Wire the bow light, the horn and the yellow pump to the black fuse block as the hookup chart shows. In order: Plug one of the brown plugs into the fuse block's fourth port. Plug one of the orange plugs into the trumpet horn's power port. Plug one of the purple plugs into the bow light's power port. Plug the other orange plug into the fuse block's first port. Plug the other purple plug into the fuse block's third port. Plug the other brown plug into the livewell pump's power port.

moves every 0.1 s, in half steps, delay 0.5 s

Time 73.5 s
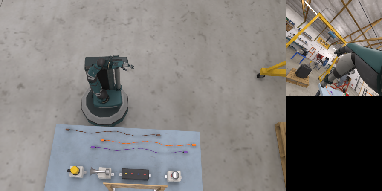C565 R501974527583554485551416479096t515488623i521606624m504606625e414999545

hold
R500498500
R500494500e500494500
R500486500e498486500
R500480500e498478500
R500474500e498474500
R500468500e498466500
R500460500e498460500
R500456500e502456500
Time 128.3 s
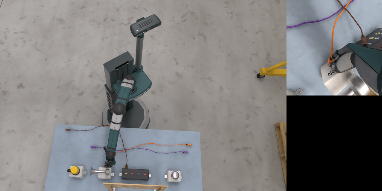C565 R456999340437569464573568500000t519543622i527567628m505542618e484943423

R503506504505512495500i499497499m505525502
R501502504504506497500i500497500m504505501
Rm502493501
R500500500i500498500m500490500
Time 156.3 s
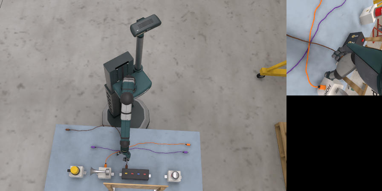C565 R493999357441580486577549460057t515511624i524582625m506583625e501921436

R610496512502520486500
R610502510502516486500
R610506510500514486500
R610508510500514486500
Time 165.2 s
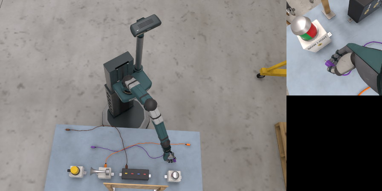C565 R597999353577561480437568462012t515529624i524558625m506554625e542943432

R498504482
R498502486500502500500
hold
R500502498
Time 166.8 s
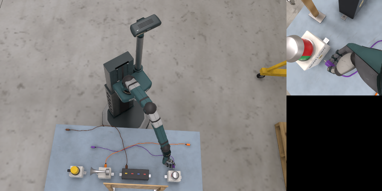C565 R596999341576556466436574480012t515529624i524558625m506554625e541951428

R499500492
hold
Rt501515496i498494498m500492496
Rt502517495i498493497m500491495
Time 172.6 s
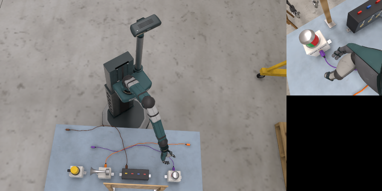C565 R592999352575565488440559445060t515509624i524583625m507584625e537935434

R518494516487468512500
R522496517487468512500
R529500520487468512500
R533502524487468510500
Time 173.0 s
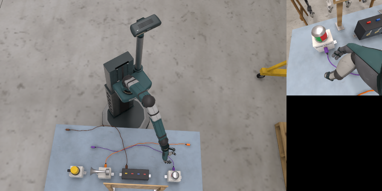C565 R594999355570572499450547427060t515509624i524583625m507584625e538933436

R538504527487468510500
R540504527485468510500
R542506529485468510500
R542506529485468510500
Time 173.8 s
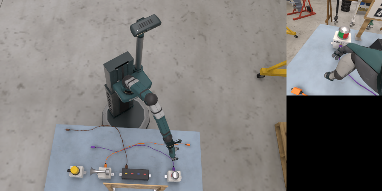C565 R606999365553584513486524404060t515509624i524583625m507584625e543933439

R549506538485468508500
R550506542485470508500
R552508544485470506500
R552510544485470506500
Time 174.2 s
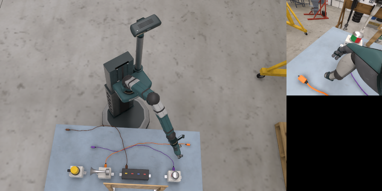C565 R615999371542589515507513401060t515509624i524583625m507584625e547935442

R545516538487474506500
R536520531491480505500
R527522523492486503500
R518522516494490503500
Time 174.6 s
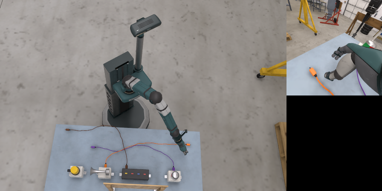C565 R625999380533593513530503405060t515509624i524583625m507584625e552936445

R509520509
R503514504
R500508502
hold
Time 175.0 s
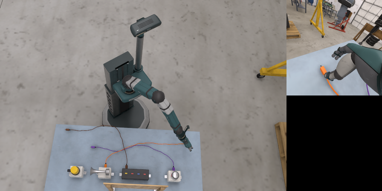C565 R633999386528596510545497411060t515509624i524583625m507584625e557939447

hold
hold
R498516502t500506500i499495500m500495500
R499534504500500498500
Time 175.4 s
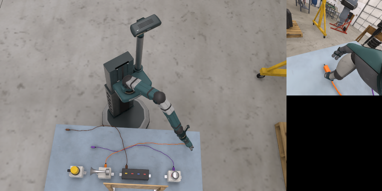C565 R634999387527596510547496412060t515509624i524583625m507584625e558942446

R499538504t500506500i500495500m500495500
R498534502t500505500i500495500m500495500
R498524500i500495500m500495500
R500518500t500503500i500495500m500495500
R500508500t500503500i500495500m500495500
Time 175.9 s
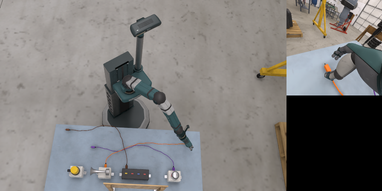C565 R634999387527596510546496412052t515513624i524580626m507581625e559944446

R500504500t500503500i500495500m500495500
Rt500504500i500494500m500495500
Ri500494500m500495500
Rt500504500i500494500m500495500
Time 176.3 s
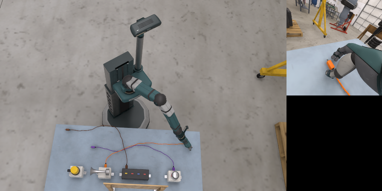C565 R634999388528596510546496412042t515518624i524574626m507575625e560948445

Rt500504500i500494500m500495500
Rt500504500i500494500m500495500
Rt500504500i500494500m500495500
Rt500504500i500494499m500495500
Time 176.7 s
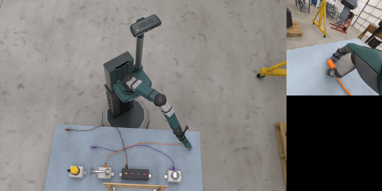C565 R634999388528596510546496412032t515522624i524567626m507569625e560948445

Rt500499500i500498499m500495500
Rt500499500m500495500
Rm500495500
Ri500501500m500495500
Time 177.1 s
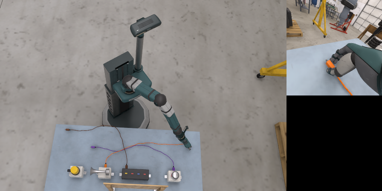C565 R634999388528596510546496412022t515525624i524561626m507563625e560948445

Rm499495500
Rm499495500
Rt500506499i499499500m499499499
Rt501513498i499495499m500497498
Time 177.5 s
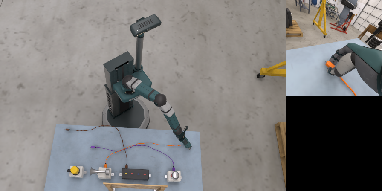C565 R634999388528596510546496412018t515525624i524559625m507557625e560948445

Rt501519495i499492497m500494496
Rt501515496
Rt501511497i499495498m499494497
hold
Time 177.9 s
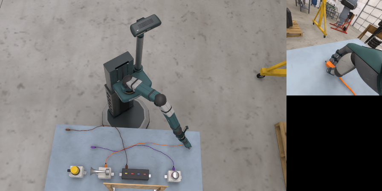C565 R634999388528596510546496412016t515525624i524560625m506553625e560948445

hold
hold
hold
hold
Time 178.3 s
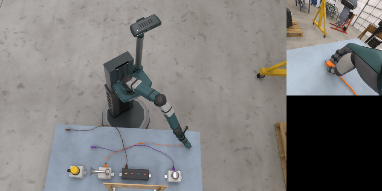C565 R634999388528596510546496412012t515529624i524558625m507553625e560948445

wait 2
R500494500
R498486500
R496476499500502500500
R492468497502504500500
R481466494506508499500
R468470490508514497500
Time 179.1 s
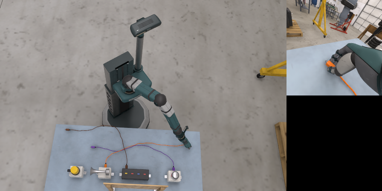C565 R634999388528596510546496412012t515528624i524558625m506553625e560948445

R453478484509520495500
R441486480513524494500
R432496477515528494500
R428502475515530494500
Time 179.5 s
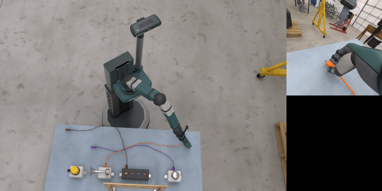C565 R632999387528595510545497411012t515528624i524558625m506553625e558943446

R426502475515532492500
R426502477515532492500
R426502477515532492500
R428502475515532492500t500511497m500495498
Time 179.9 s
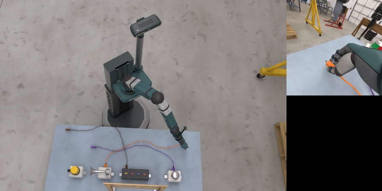C565 R622999384534593513530503405012t515529624i524558625m506553625e552937444

R428502477515532492500
R428502477513532492500
R428502477513532492500t501511497
R430502477513532492500
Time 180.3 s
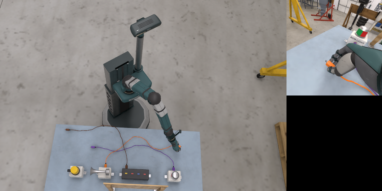C565 R607999380543589514507512401012t515529624i524558625m506553625e546934441

R431502479513534492500
R433500479513534492500
R433500479511532492500
R432500477511534492500
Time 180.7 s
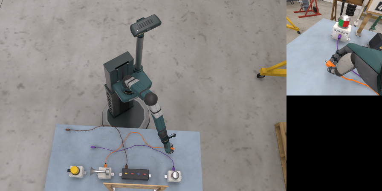C565 R592999375552585511484523404012t515529624i524558625m506554625e539931438

R432500477511534492500
R435500478511534492500
R435500478511534490500
R435500478509534491500
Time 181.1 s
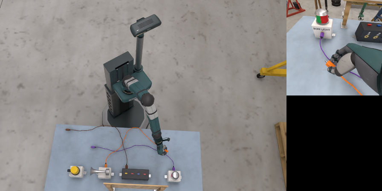C565 R578999371559581506463533413012t515529624i524558625m506554625e533930436

R435500478509534493500
R436498476509534493500
R438498476509534491500
R438500476509534491500
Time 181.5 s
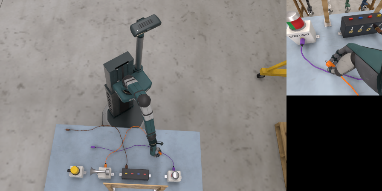C565 R565999366565576496445543428012t515529624i524558625m506554625e527929434

R438500476509532493500
R442500473507530493500
R452502470507526493500
R461504467505522495500
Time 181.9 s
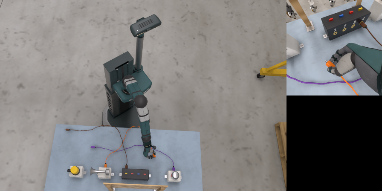C565 R552999361567572485432552447012t515529624i524558625m506554625e521928432

R474506469504514497500
R482506474502508498500
R491506479500504500500
R496504486t502511497m499494497
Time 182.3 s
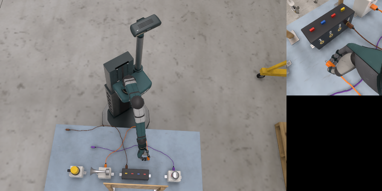C565 R540999355567569473426559467012t515529624i524558625m506554625e515929430

R499502494
hold
hold
R500500488502502500500
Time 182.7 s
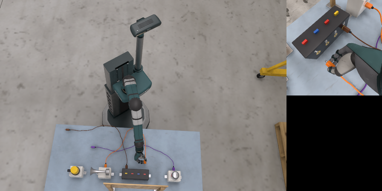C565 R535999349565569468424561476012t515529624i524558625m506554625e514933428

R499498476506504499500
R499500474
R499500478
R500500482
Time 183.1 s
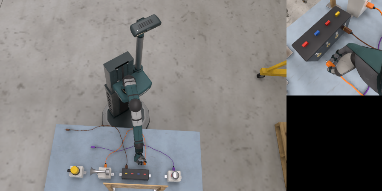C565 R535999347565569468424561476012t515529624i524558625m506554625e513933427

R498500486500500500500
R498500488
R499498490
R499498492
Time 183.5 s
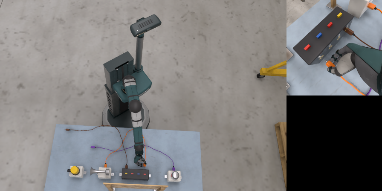C565 R535999343565570469424562479012t515529624i524558625m506554625e513936426

R499500492
R499500494
Rt503512497m500494497
Rt503514496i499494498m500493496
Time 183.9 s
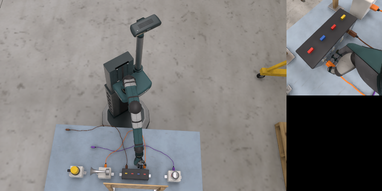C565 R534999340565570469424561479012t515529624i524558625m506554625e513938425

Rt503516496i499493498m500492496
Rt504521494i498491497m500490495
Rt505532487i497486494m499485491
R502498498t506535484i497484493m498483490
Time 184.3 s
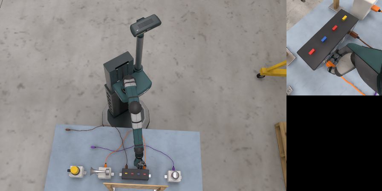C565 R534999339565570469424561479012t514529624i523558625m506554625e513938424

Rt506536484i498482493m498481490
Ri498482493
Rt505535484m498481489
R503498496
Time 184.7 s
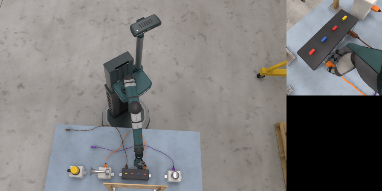C565 R534999339565570469424561479011t515529624i523557625m507554625e513938424

R503498492
R502496488
R504496483
R506496481
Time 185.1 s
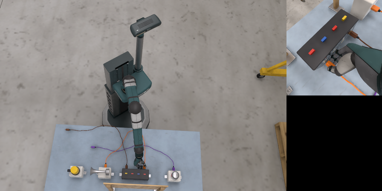C565 R534999339565570469424561480010t515530624i525557625m506553625e513938424

R505496479
R505496477
R505496477t505537483m499483490
R506496473
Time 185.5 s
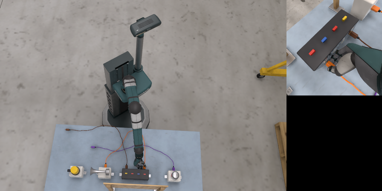C565 R534999338565570469424561480010t515530624i524557625m506553625e513939424

R506496469
R501504496500500500500
R502502498
hold
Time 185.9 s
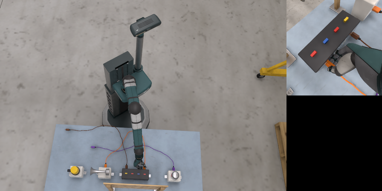C565 R534999337564570470424562480010t515529624i523556625m506553625e513940423

hold
hold
hold
R502500498
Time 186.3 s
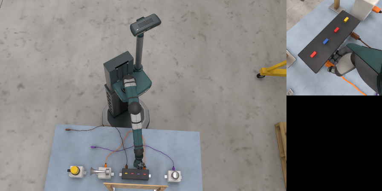C565 R534999337564570470424562481010t514529624i523555625m506552625e513940423

R500502500
hold
R500500500
hold
hold
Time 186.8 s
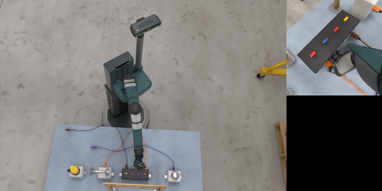C565 R534999337564570470424562481010t514529624i524555625m506553625e513940423

Rt502520494i498492497m499491496
R498500502t500499500i500499500m500499500
R498498502t500498500i500502500m500502500
R498498502t500497500i500504500m500504500
R497496504t500493500i501512500m500515500
R495494507t500483499i500522499m500520499
R492488513500502500500t501487500i500518500m500520500
